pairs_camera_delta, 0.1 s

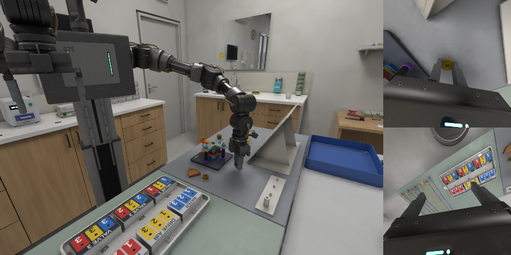R -340 -58 428, 3 94 33, 80 -22 55, 110. L 214 174 792, 3 94 33, 20 32 -93, 25. Camera 465, -3 -94 -33

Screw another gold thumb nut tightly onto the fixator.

R: position x=+0 y=+0 z=+0 | L: position x=-7 y=-29 z=+2 rotation rx=-0.7 ry=-22.6 rz=-8.0 grip=-25
